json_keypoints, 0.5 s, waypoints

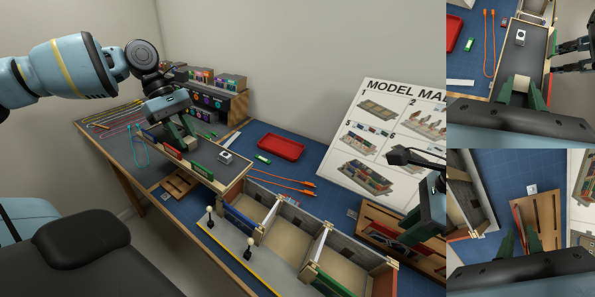R 530 -164 58, 1 0 -100, 99 -11 1, 26. L 455 320 126, -6 -57 -82, -99 11 0, 30. Base. Camera 207 47 387, 65 43 -63, 55 -84 0
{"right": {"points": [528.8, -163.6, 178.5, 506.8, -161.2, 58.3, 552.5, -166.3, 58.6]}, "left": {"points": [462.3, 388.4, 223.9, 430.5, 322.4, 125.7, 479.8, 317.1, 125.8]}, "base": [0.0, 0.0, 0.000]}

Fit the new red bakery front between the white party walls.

{"right": {"points": [518.3, -255.8, 210.6, 495.7, -253.8, 90.6, 541.4, -259.0, 90.7]}, "left": {"points": [462.0, 388.4, 224.7, 444.9, 320.8, 126.6, 464.8, 318.6, 126.6]}, "base": [-0.1, 0.1, 0.000]}
